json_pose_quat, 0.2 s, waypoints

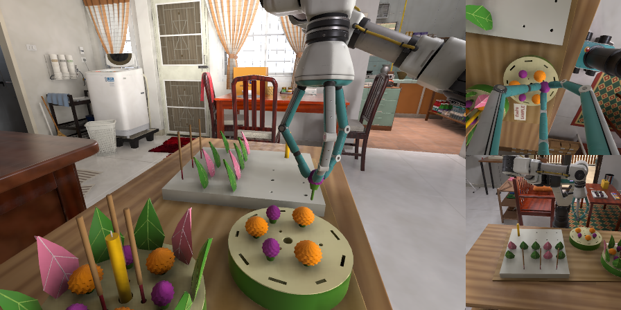R 441 58 935, -2 12 -99, -94 35 6, 15, tips 0 -12 197, 15 10 199, -10 6 198. Camera 490 442 1105, 22 -91 -35, -97 -23 0
{"arm": {"position": [0.441, 0.058, 0.935], "rotation": [0.027, -0.569, 0.820, 0.057], "gripper": 0.015, "thumb": [0.000, -0.012, 0.197], "index": [0.015, 0.010, 0.199], "middle": [-0.010, 0.006, 0.198]}}

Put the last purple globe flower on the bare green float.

{"arm": {"position": [0.425, 0.107, 0.890], "rotation": [0.026, -0.620, 0.782, 0.067], "gripper": 0.033, "thumb": [0.000, 0.013, 0.186], "index": [-0.023, -0.014, 0.178], "middle": [0.025, -0.012, 0.179]}}
